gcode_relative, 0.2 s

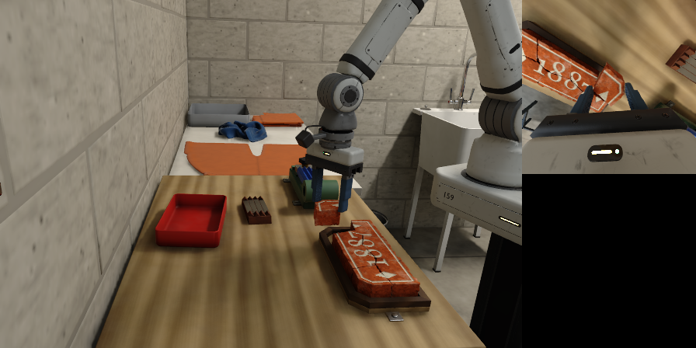R 518 -61 108, 0 0 -100, 28 -96 0, 58. Base. Camera 1018 586 436, -44 -84 -32, -89 45 3

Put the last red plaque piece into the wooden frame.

G91 G1 X-22.8 Y3.3 Z-4.2 A0.1 B0.1 C5.1 S47.0
